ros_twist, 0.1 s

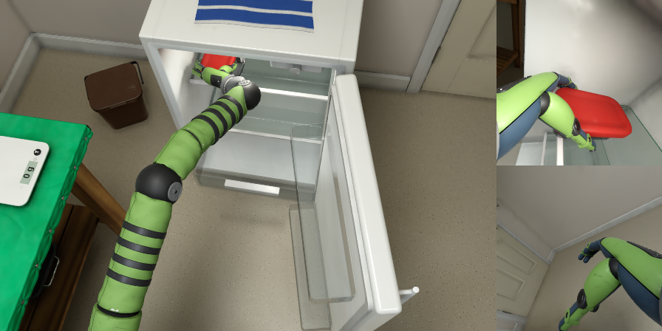R 667 -156 618, 70 54 -47, 57 -82 -7, 118, tips 15 -28 141, 23 110 144, 6 110 144. L 724 820 582, 51 62 -59, 77 -63 0, 92, tips 15 9 147, 23 -102 143, 5 -95 144. Camera 353 -36 1776, 19 39 -90, 83 -55 -7

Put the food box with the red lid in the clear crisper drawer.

right_twist: {linear: {x: 0.000, y: 0.000, z: 0.000}, angular: {x: 0.00, y: 0.00, z: 0.00}}
right_gripper: {position: 0.118}
right_thumb: {thumb_x: 0.000, thumb_y: 0.000, thumb_z: 0.000}
right_index: {index_x: 0.000, index_y: 0.000, index_z: 0.000}
right_middle: {middle_x: 0.000, middle_y: 0.000, middle_z: 0.000}
left_twist: {linear: {x: -0.067, y: -0.066, z: 0.009}, angular: {x: 0.00, y: 0.00, z: 0.00}}
left_gripper: {position: 0.044}
left_thumb: {thumb_x: 0.000, thumb_y: 0.000, thumb_z: 0.000}
left_index: {index_x: 0.000, index_y: 0.000, index_z: 0.000}
left_middle: {middle_x: 0.000, middle_y: 0.000, middle_z: 0.000}
